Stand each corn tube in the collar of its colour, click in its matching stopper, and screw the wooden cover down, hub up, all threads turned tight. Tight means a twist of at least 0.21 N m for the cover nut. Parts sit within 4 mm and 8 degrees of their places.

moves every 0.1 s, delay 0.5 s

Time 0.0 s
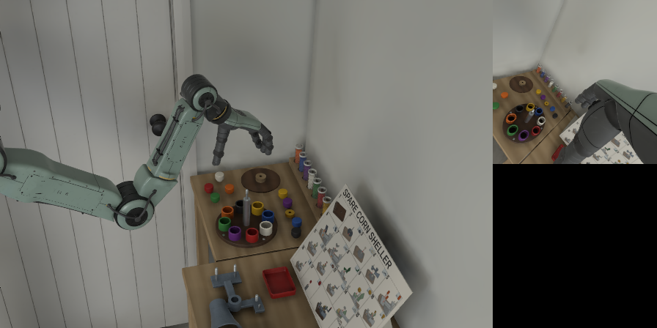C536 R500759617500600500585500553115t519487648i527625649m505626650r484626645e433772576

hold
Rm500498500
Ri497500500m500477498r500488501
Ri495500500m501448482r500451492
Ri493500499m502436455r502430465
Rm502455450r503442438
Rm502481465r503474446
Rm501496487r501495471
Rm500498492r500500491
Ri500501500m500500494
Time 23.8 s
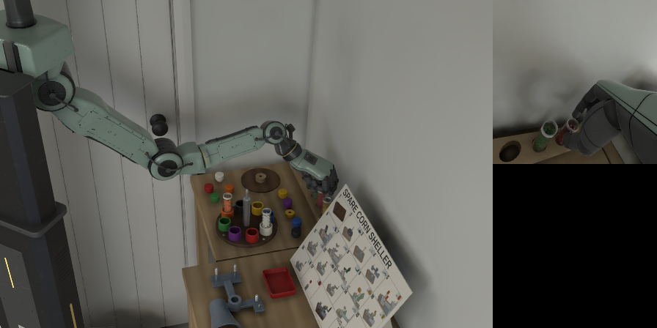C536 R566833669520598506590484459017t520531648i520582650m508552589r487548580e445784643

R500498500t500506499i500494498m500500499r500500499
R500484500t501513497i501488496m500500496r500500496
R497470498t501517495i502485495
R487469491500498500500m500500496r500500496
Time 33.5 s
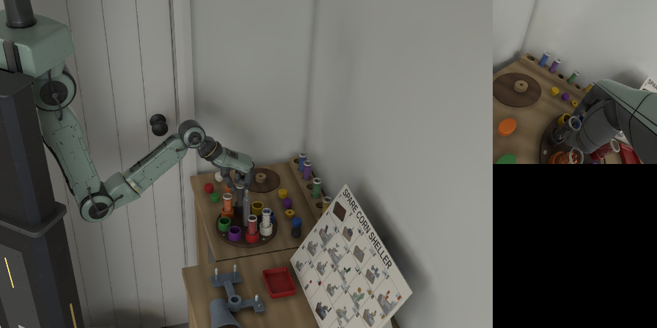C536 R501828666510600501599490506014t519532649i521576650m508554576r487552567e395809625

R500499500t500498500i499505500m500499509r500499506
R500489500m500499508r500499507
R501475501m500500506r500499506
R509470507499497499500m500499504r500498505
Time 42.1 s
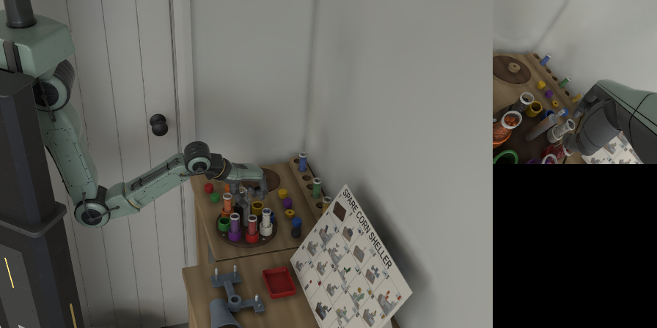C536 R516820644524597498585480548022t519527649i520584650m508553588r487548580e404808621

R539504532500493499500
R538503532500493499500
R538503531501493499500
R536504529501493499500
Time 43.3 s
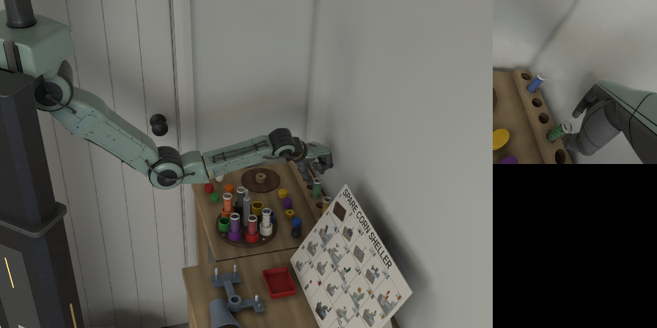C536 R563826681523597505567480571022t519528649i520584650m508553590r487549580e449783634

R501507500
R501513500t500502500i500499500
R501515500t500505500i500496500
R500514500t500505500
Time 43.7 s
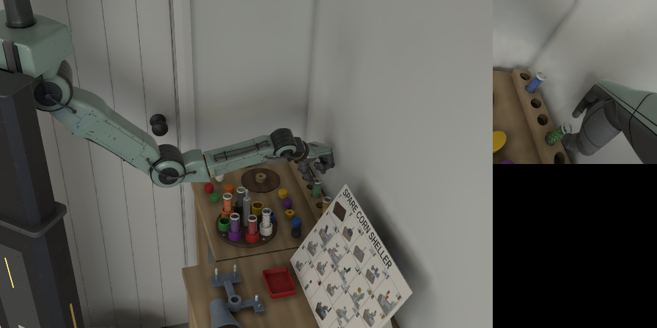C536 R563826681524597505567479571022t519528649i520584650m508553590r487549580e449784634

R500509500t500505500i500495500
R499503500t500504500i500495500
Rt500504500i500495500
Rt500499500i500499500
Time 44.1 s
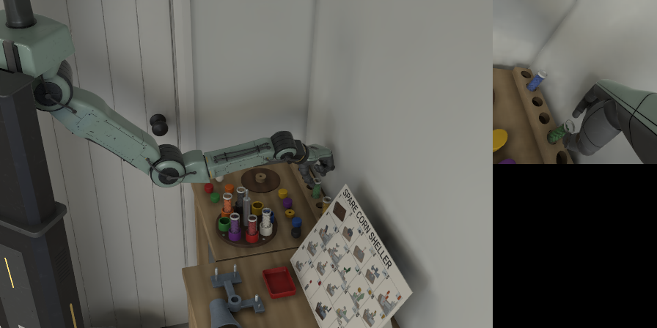C536 R563830681524597505567479571021t519529649i520584650m508553590r487549580e449783634

Rt501506498i501494498m500500499r500500499
R500497500t501512497i502488497m500499496r500500496
R500485500t501517495i502485495
R498471499i502486496m500500496r500500496
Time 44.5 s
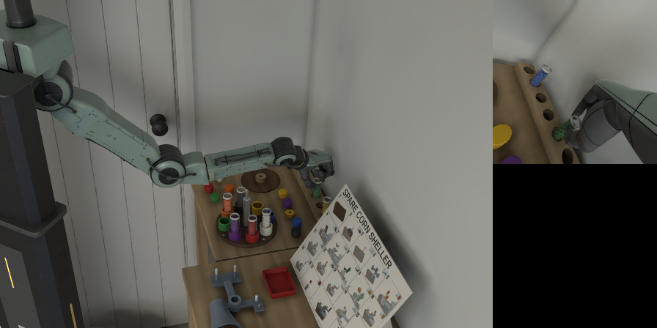C536 R563833681524597505567479571013t519534649i520579650m508553590r487549580e449784634

R489465497500501500500t501517496i502485496m500500496r500500497
R480465494500502500500t502516496m500500496r500500497
R471474491500503500500m500500496r500501497
R463485488500505500500m500500496r500501497
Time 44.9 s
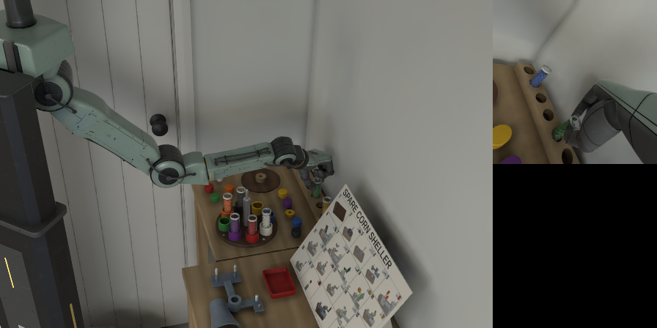C536 R563832681524597505567480571011t520535648i521577650m508552587r487549577e449784634

R457492486500506501500
R454493485500506501500m500500497r500501497
R452493485500505501500
R451493485500505501500m500501497r500501498
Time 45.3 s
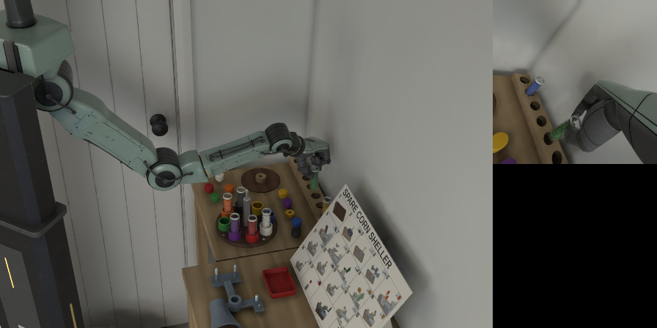C536 R555816678525597505569479569010t519535648i521577650m508552582r487549572e442789633

R451493484499506501500
R452493483499507501500
R453493481500506501500
R454493478500506502500
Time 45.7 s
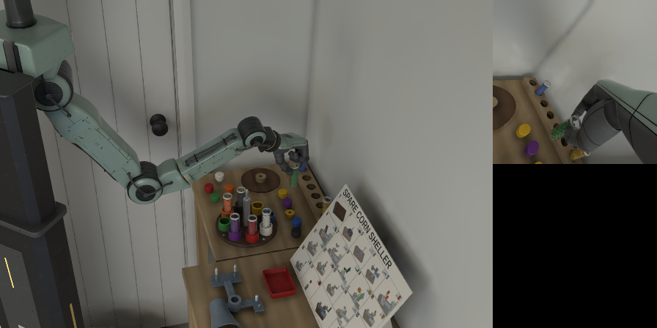C536 R538812673526597503574478563010t519535648i521577650m508552578r487550569e425800629

R456493474499506502500
R459494470499506501500m500501500r500501499
R463499469500506501500
R468508472500505501500
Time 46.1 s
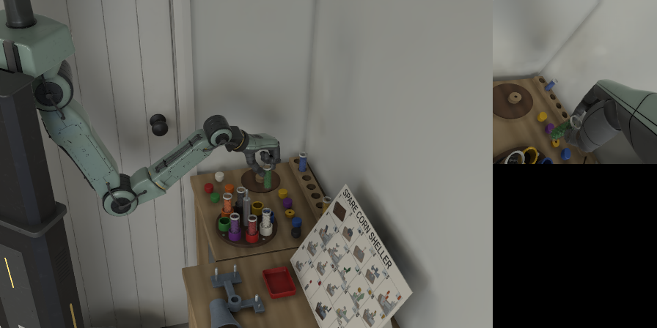C536 R516809665526596501580478556011t519535648i521577650m508553576r487551568e408807625

R476519479499504501500
R487529488
R495533495
R498532498
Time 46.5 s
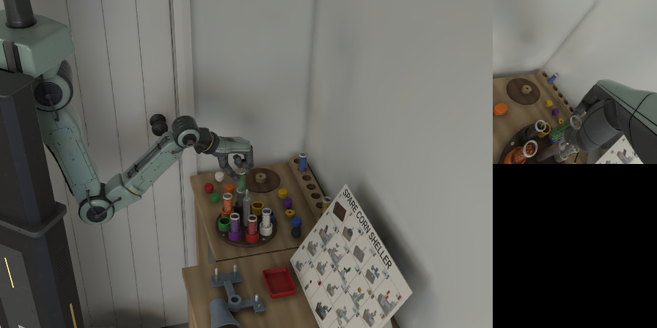C536 R497806653526597499585478549011t519535648i521577650m508554576r487551568e391810621

R499524499
R500511500
R500502500
hold
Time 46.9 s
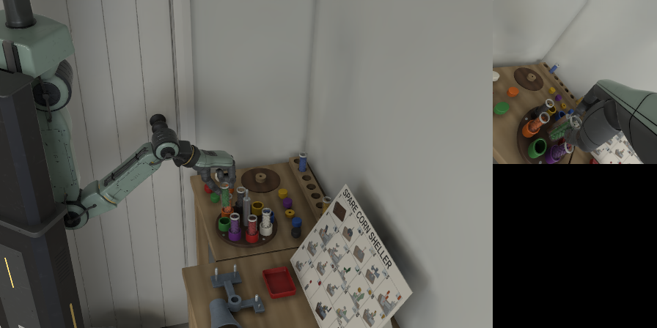C536 R489815645525597497587479545011t519535648i521577650m508554576r487552567e377810618

hold
R500504499
R499508499t502512497i502489497
R499511499t501504499i501496499
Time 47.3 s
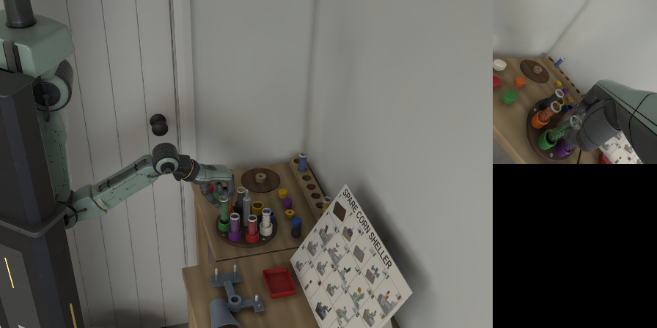C536 R488823645525597497587479545011t519535648i521577650m508554576r487552567e373810617

R500513500t500499500i500501500
R500515500
R500514500t500499500
R500509500i500501500
Rt500497500i500503500
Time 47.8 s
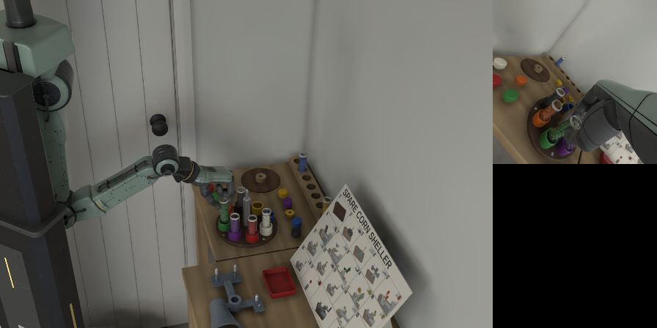C536 R488826645525597497587479545011t520535648i521577650m508554576r487552567e372810617

Rt500494500i499506500m500499504r500499503
Rm500498508r500499506
R500497500m500498509r500499506
R500484501t500499500m500498505r500499507
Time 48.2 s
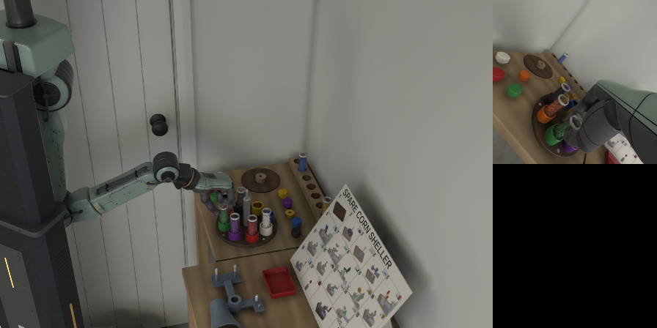C536 R488832644525597497587479545014t520533649i521579650m508554576r487552567e369810617

R503471504m500499504r500499506
R514470514500498500500m500500503r500498505
R525476526500495501500m500502504
R532488534500494501500m500501502
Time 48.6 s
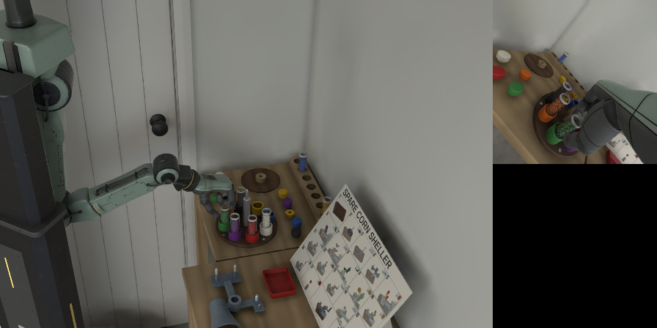C536 R488832645525597497587479545022t520528649i520585650m508552582r487551572e369810617

R535498538500494500500m500501502
R534503539501494500500
R534503539501493500500
R535503538501493499500
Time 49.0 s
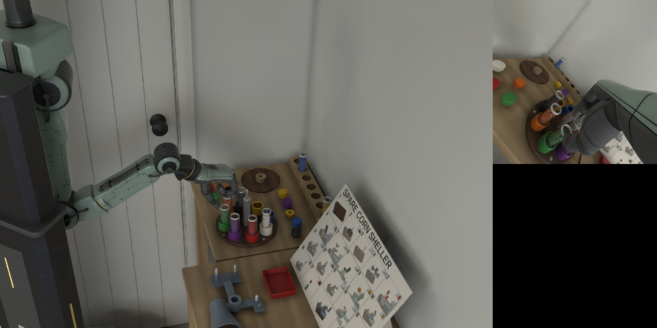C536 R492821649525597497586479547022t519527649i520585650m508551587r487549579e382811619

R535503538501493499500
R536503539501494499500
R536504539500494499500
R535504539500493499500
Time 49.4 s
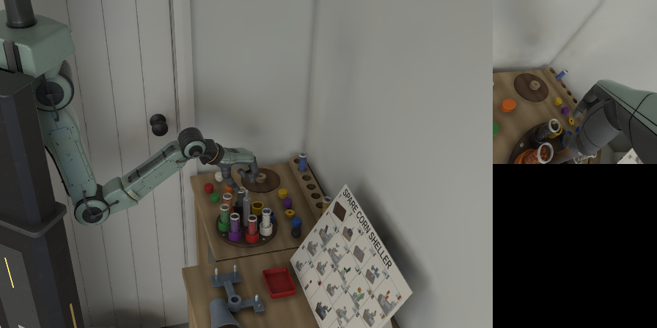C536 R508820666524597500581480555023t519527649i520585650m508552589r487548579e401808625

R535503538501493499500
R535503538501494499500
R535504537501494499500
R533503536501494499500
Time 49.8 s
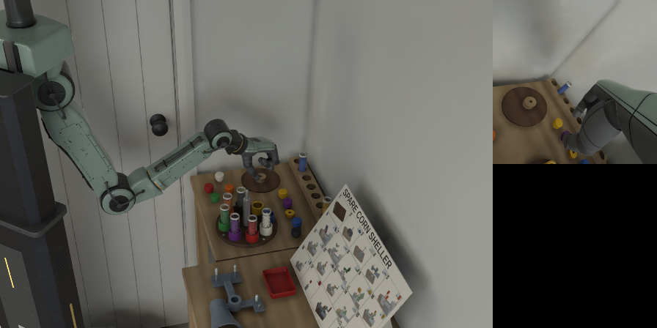C536 R524821684524597502575480562023t519527649i520585650m508552589r487548579e418803633

R530503533501494499500
R526505528501495499500
R521509522501496499500
R513508514
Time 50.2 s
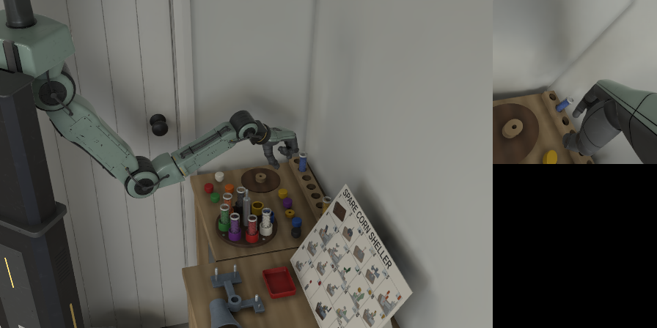C536 R539822701524597504569480570023t519527649i520585650m508552589r487548579e434793642

R505504505
hold
hold
hold
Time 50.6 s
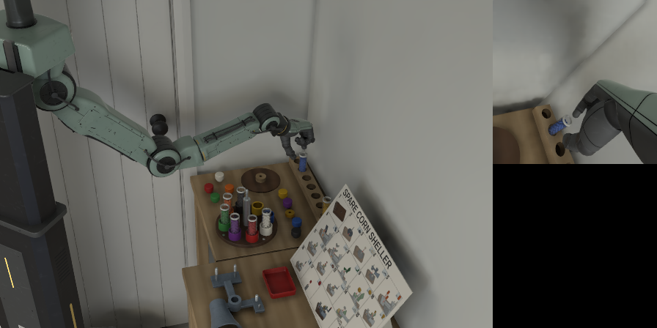C536 R553825716523597507562480576023t519527649i520585650m508552589r487548579e447780650

hold
R501507500
R501514500t500502500i500497500
R500516500t500505500i501494500
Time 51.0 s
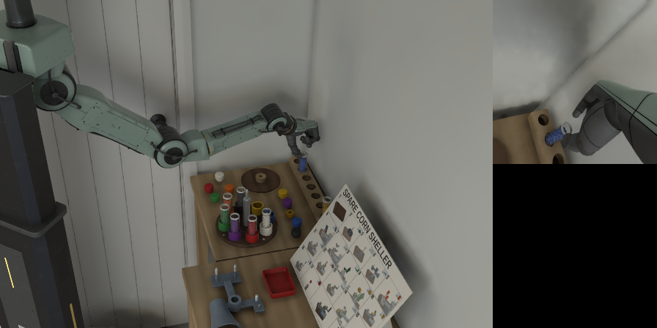C536 R554826718524597507562479576023t519527649i520585650m508552589r487548579e448779650

R500514501
R500509501t500504500i501494500
Rt500504500i500494500
Rt500504500i500494500
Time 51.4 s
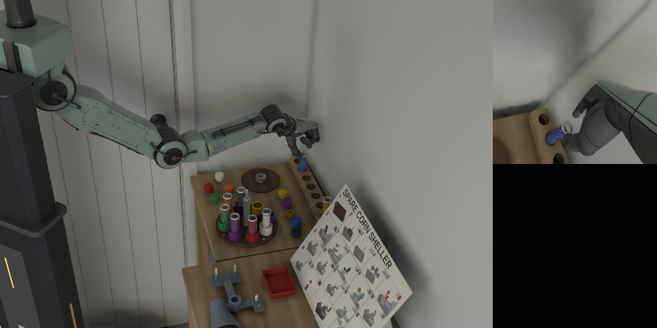C536 R554828718524597508562479576022t519527649i520585650m508552589r487548579e448779650

Rt500502499i500497499
Rt500509498i501491497m500500498r500500498
R499498500t501515496i502486495m500499496r500500496
R499485499t501517495i502485495
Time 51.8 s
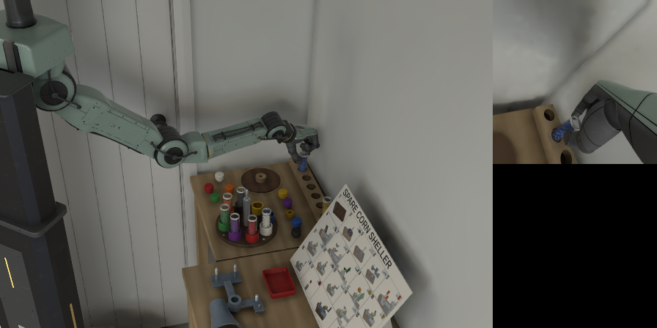C536 R555833718524597508562479576014t520532649i521578650m508552589r487548579e448779650

R498473497t502518495m500500496r500500496
R493477486500505500500i502485496m500500496r500500497
R487488474500510500500m500500496r500500497
R483495467500513500500m500500496r500501497
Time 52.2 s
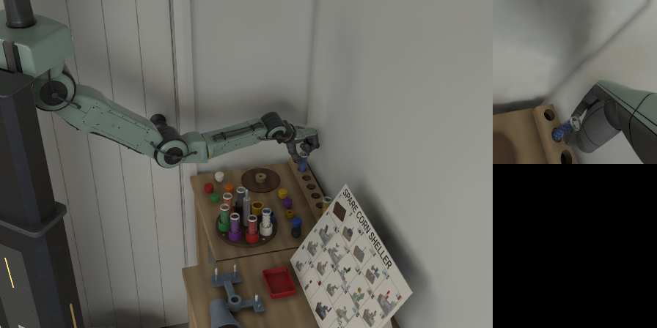C536 R554833718524597508562479576012t519533649i521575650m508552588r487548577e448779650

R480497462499515500500
R478499457499517501500m500500496r500501497
R478499455500517501500
R478499455500517500500m500501497r500501498
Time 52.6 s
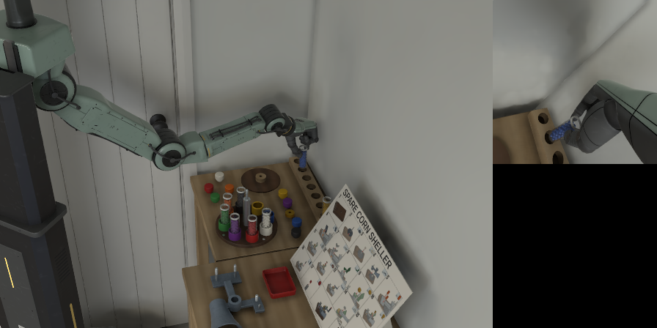C536 R552824713524597506566479572011t519534648i521575650m508552583r487548573e443785647

R478499456499517500500
R477499456499517501500m500502498r500502499
R478499456499517501500
R478499455499518501500
